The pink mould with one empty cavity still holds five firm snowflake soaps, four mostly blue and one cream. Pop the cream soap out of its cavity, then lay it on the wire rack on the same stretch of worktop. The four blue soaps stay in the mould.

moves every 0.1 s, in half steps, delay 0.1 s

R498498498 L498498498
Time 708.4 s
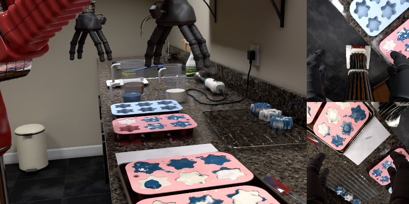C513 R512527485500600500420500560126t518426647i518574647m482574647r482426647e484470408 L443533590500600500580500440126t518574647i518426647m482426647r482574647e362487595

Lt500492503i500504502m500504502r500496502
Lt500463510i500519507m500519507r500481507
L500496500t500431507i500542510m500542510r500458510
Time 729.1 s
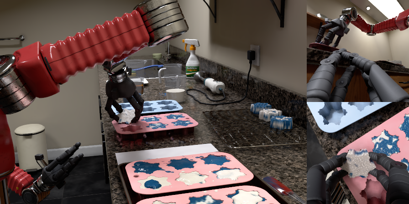C513 R475579559511591539595502469037t518474647i518527647m482529646r482472646e503501466 L431604539566432468456500410000t518475637i518467657m482491656r482509656e326600577

Li500515499
R500490500 Lt500491493
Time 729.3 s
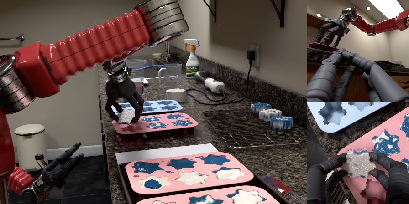C513 R474579559511591539595502469037t518474647i518527647m482529646r482472646e503501466 L431604539566432468456500410000t518475637i518468657m482491656r482509656e326600577

R500482502r500508498 Lt500489491i500514498
R500472504 Lt500493494
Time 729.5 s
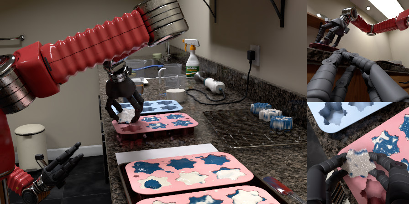C513 R475578559511591539595502469037t518474647i518527647m482529646r482472646e503500466 L431604539566432468456500410000t518475637i518467657m482491656r482509656e326600577

R500464506 Lt500493494i500515498
R502458506t500509497i500485496m500494499r500509498 Lt500493494i500517497
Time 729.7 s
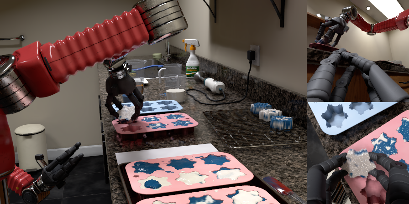C513 R475575560511591539595502469037t518474647i518527647m482529646r482472646e502499466 L431604539566432468456500410000t518474637i518467656m482491656r482509656e326600577

R502456504t500511497i500483495m500492499r500511498 Lt500494495i500514498
R500462502t500512496i500481494m500490498r500513497 Li500513499
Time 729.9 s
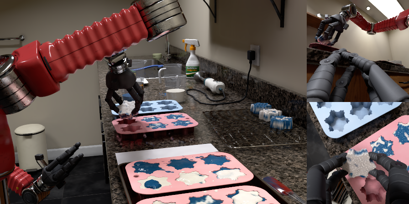C513 R475571561511591539595502469037t518474647i518527647m482529646r482472646e502497465 L431604539566432468456500410000t518474637i518468656m482491656r482509656e326600577

R500472500 Lt500493493
R500484500 Lt500493494
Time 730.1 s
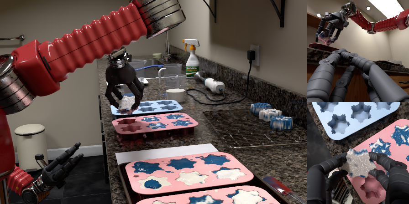C513 R475568561511591539595502469036t518475646i518527647m482529646r482473646e501496465 L431604539566432468456500410000t518474637i518467656m482491656r482509656e326600577

Ri500482495
hold
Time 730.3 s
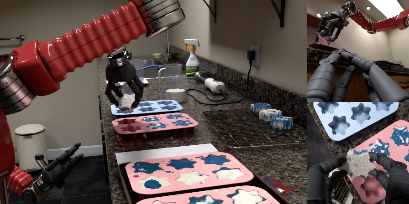C513 R475567561511591539595502469036t518475646i518527647m482529646r482473646e501495464 L431605539566432468456500410000t518474637i518467656m482491656r482509656e326600577

R498498498 Lt500494495
R502496496
R518492491496498500500 Lt500494494
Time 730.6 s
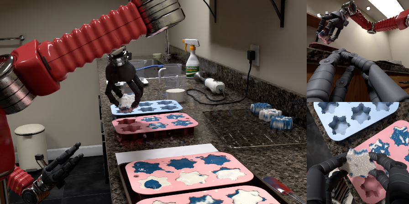C513 R475567561511591539595502469036t518475646i518527647m482529646r482473646e501495464 L431604539566432468456500410000t518474637i518467656m482491656r482509656e326600577

R537490481492496502500e509512478 Lt500493493
R555488472490494502500e511518468 Lt500495495i500514500
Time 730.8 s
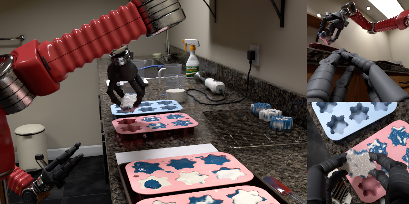C513 R478566560510592537595502469036t518475646i518527647m482529646r482473646e501495463 L431604539566432468456500410000t518474637i518467656m482491656r482509656e326600577

R571488466488494502500e511518462
R581488460486496502500e507510460 Li500515499
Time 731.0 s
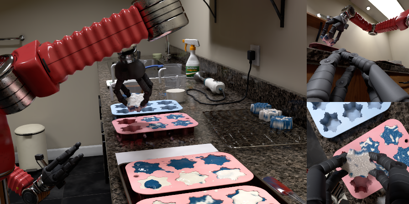C513 R486565556508594533596501472036t518475646i518527647m482529646r482473646e503498458 L431605539566432468456500410000t518475637i518467657m482491656r482509656e326600577

R591488457486496502500e501496462 Lt500493494i500514498
R596490453488494502500
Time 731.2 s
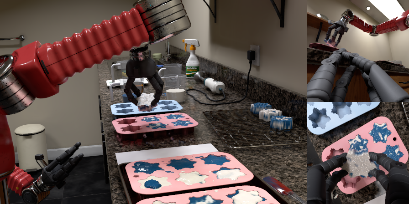C513 R493564552507595529596501473036t518475646i518527647m482529646r482473646e503498456 L431605539566432468456500410000t518475637i518468657m482491656r482509656e326600577

R598490453488494502500 Lt500492493i500516498
R598494453486494502500 Li500513499
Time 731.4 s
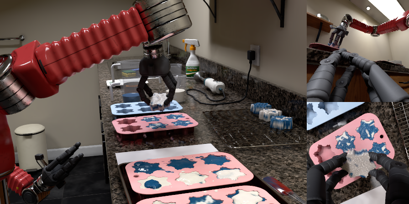C513 R503564547506596526597501475036t518475646i518527647m482529646r482473646e503498452 L431604539566432468456500410000t518474637i518468656m482491656r482509656e326600577

R595496455486494502500 Lt500494495
R591498455486494502500e506518492 Lt500492493
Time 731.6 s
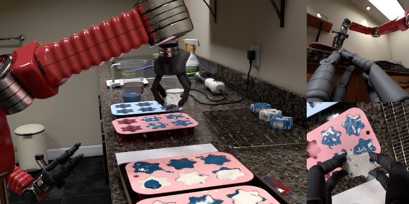C513 R514563543504598521597500477036t518475646i518527647m482529646r482473646e504499449 L431605539566432468456500410000t518474637i518468656m482491656r482509656e326600577

R596500453486494502500
R598504453486494502500 Lt500494495i500514499
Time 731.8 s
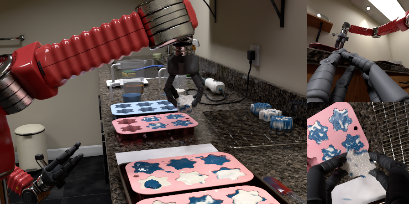C513 R526564536503599515598500480036t518475646i518527647m482529646r482473646e505502448 L431604539566432468456500410000t518474637i518467656m482491656r482509656e326600577

R595506455484494502500 Li500514499
R593510455482494501500e499498534 Li500518498
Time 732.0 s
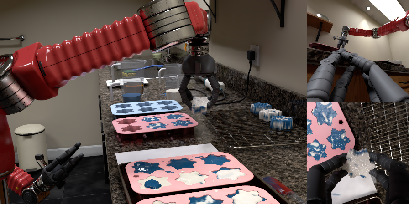C513 R537565531501600509598500482036t518475646i518527647m482529646r482473646e505503450 L431604539566432468456500410000t518474637i518467656m482491656r482509656e326600577

R591516457480492501500 Lt500493494i500514498
R587526461476490501500 Li500514499
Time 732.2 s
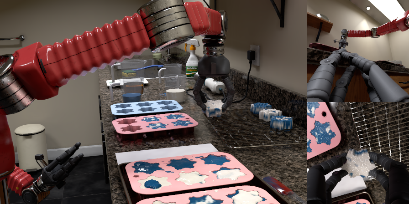C513 R544566528500600504599500484036t518475646i518527647m482529646r482473646e505502452 L431605539566432468456500410000t518474637i518468656m482491656r482509656e326600577

R573536466474488503500
R549544477476488503500 Lt500493493
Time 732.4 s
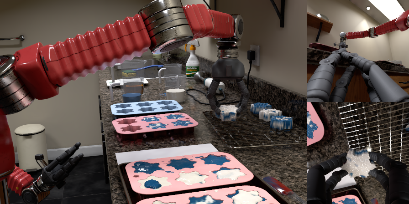C513 R553569523499600495599500488036t518475646i518527647m482529646r482473646e505504458 L431604539566432468456500410000t518474637i518467656m482491656r482509656e326600577

R526546489480492501500 Lt500493494
R510540496 Li500514499
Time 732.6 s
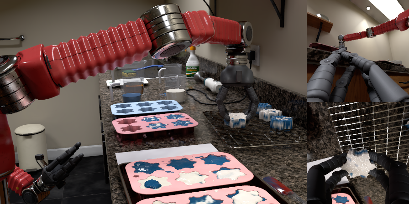C513 R558576521497599485600501493036t518475646i518527647m482529646r482473646e505509469 L431605539566432468456500410000t518474637i518467656m482491656r482509656e326600577

R502532498t500510497i500483495m500492498r500512497 Li500518498
R500522498t500507498i500487496m500496499r500508498 Li500515498
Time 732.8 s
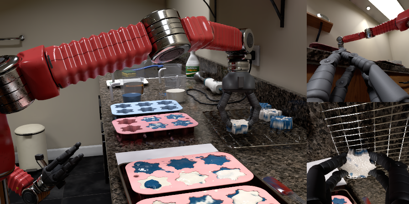C513 R558579521498599484600501493036t518475646i518527647m482529646r482473646e505510470 L431605539566432468456500410000t518474637i518467656m482491656r482509656e326600577

R498512498 Lt500495495i500514499
Ri500485496 Lt500494494
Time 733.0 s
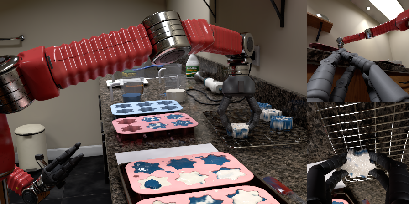C513 R559581521498599484600501493037t518475646i518527647m482529646r482473646e505511470 L431604539566432468456500410000t518474637i518468656m482491656r482509656e326600577

Lt500493494
Li500518498
R500498500500498500500 Li500515499
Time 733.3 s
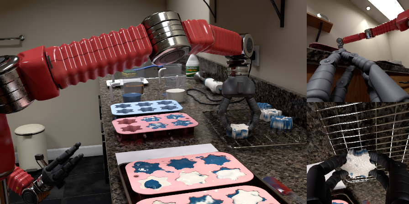C513 R558582521498599484600501493037t518475646i518527646m482529646r482473646e505511470 L431604539566432468456500410000t518474637i518467656m482491656r482509656e326600577

Li500514499
Lt500494495
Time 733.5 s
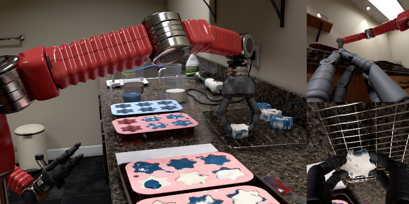C513 R558582521498599484600501493037t518475646i518527646m482529646r482473646e505511470 L431604539566432468456500410000t518474637i518467656m482491656r482509656e326600577

R498498498t500505499i500490498m500497500r500505499 Li500517497
R498500498t500501500i500498500m500499500r500501500 Lt500493494i500514498
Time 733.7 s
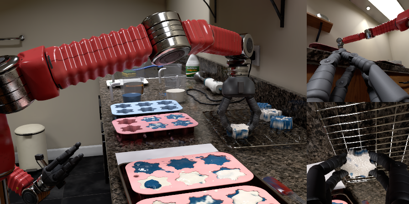C513 R558582521498599484600501494037t518475646i518527646m482529646r482473646e505511470 L431604539566432468456500410000t518474637i518467656m482491656r482509656e326600577

Rt500499500i500501500m500501500r500499500 Lt500492493i500513499
Lt500495495
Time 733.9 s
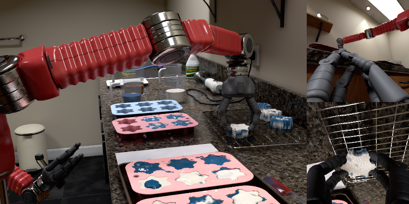C513 R558582521498599484600501494038t518474647i518528647m482530646r482472646e505511470 L431604539566432468456500410000t518474637i518467656m482491656r482509656e326600577

Rt500499500i500501500m500501500r500499500 Lt500495495
Rt500499500m500501500r500499500
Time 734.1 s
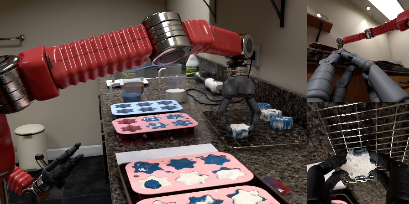C513 R558582521498599484600501494040t518473647i518529647m482531646r482472646e505511470 L431605539566432468456500410000t518474637i518467656m482491656r482509656e326600577

R498494498t500496500i500503500m500504500r500496500
R500484498t500492500i500507500m500508500r500492500 Li500514500
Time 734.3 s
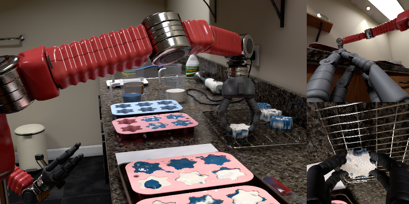C513 R558582521498599484600501494041t518472647i518529647m482531646r482471646e505511470 L431605539566432468456500410000t518474637i518467656m482491656r482509656e326600577

R498470500t500489500i500510500m500511500r500489500
R492452502t500488500i500512500m500512500r500488500 Li500515499
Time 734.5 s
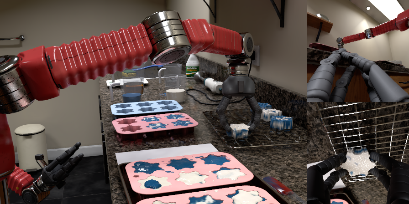C513 R558579521498599484600501494054t518465647i518535647m482538646r482465646e505510470 L431605539566432468456500410000t518475637i518467657m482491656r482509656e326600577

R480438505t500488500i500512500m500512500r500488500 Lt500492493i500514499
R456432515502498502500t500489500i500512500m500512500r500488500 Li500515498
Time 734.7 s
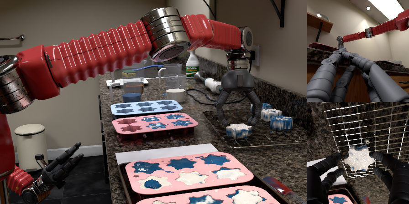C513 R558575521498599484600501494065t518459647i518541647m482543646r482459646e504509470 L431605539566432468456500410000t518475637i518467657m482491656r482509656e326600577

R429440524502496506500t500489500i500511500m500512500r500488500e495468478 Li500515498
R409454529504492510500t500489500i500511500m500511500r500488500 Li500514498
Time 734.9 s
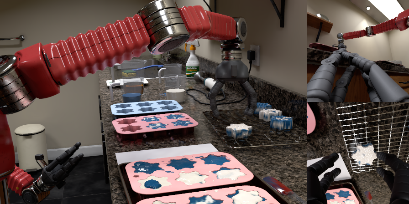C513 R552568523497599484600502495080t518452647i518548647m482551647r482452646e504505468 L431604539566432468456500410000t518474637i518468657m482491656r482509656e326600577

R401470533506488512500t500489500i500511500m500511500r500489500 Lt500494495
R397480535506488512500t500490500i500510500m500510500r500490500 Lt500493495i500517497
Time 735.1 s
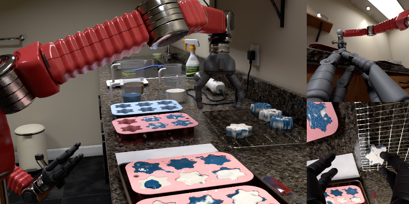C513 R539564528494599486600506499097t518443647i518556647m482559647r482443647e503500464 L431604539566432468456500410000t518474637i518468656m482491656r482509656e326600577

R393486537506490512500m500505500r500494500 Lt500494495i500513499
R393490535506492510500m500501500 Lt500492493i500513499
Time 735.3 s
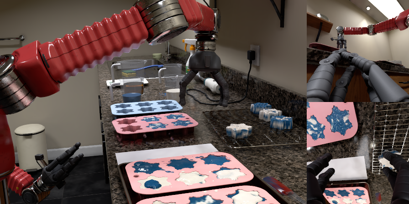C513 R531563531491599487600509503106t518438647i518561647m482564647r482438647e503499464 L431604539566432468456500410000t518474637i518468656m482491656r482509656e326600577

R393494535506492510500m500499500e498494500 Lt500491491
R391498537504494510500m500499500e498498508 Lt500494494i500514500
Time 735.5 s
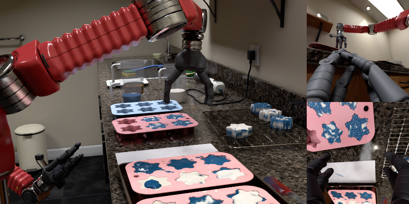C513 R516562536487599489599513507110t518437647i518562647m482564647r482437647e502497463 L431604539566432468456500410000t518473636i518467656m482491656r482509656e326600577

R395502537504494510500
R393504537504492508500 Li500519498
